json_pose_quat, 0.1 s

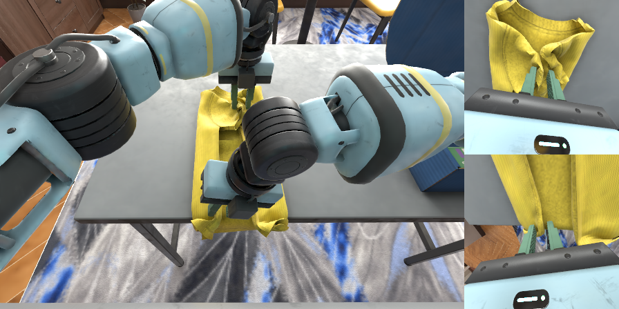R 374 19 26, -1 33 -94, 6 -94 -33, 23. L 641 -23 39, 0 4 -100, 6 -100 -4, 22. Base. Head 0 54. Camera 218 0 415, 58 0 -81, 0 -100 0
{"right": {"position": [0.374, 0.019, 0.026], "rotation": [0.169, -0.985, -0.029, 0.000], "gripper": 0.023}, "left": {"position": [0.641, -0.023, 0.039], "rotation": [0.021, -0.999, -0.030, 0.001], "gripper": 0.022}, "base": [0.000, 0.000, 0.000], "head": [-0.001, 0.950]}

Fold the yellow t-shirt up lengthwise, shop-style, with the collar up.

{"right": {"position": [0.362, 0.013, 0.025]}, "left": {"position": [0.640, -0.027, 0.040], "rotation": [0.007, -1.000, -0.030, 0.001]}, "head": [-0.001, 0.948]}
